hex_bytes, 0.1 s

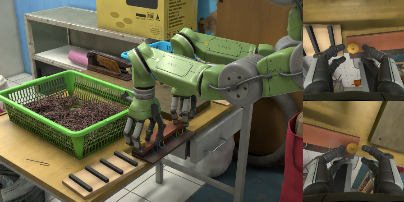R 102 570 1138, 0 100 0, 37 0 93, 40, tips 19 -28 147, 18 28 146, -18 28 146, -18 -28 147. L -23 570 979, 0 100 0, 71 0 70, 41, tips 18 29 147, 18 -29 147, -18 -29 146, -18 28 146. Base. Camera 621, 0 41 91, 100 1 0

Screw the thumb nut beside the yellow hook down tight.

8088118088017FA717AE08008008008008008008008008008008008007FD8107FE7FF7FE70FAC7800800800800800800800800800800800800800800800
